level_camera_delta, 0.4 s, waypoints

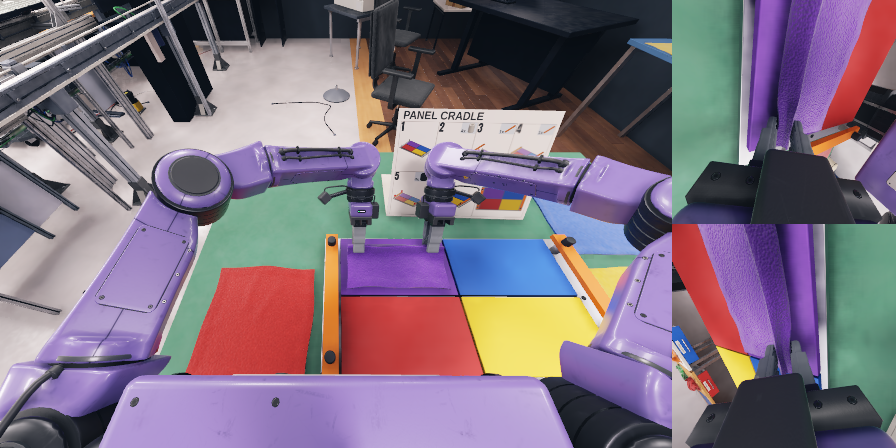R 248 511 298, -1 83 -56, 0 56 83, 22. L 58 511 298, 0 83 -56, 0 -56 -83, 22. Base. Head 0 54. Camera 561, 0 81 58, 100 0 0

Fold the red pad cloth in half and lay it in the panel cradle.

R500454533510500499500 L500454534511501500500 B500500500
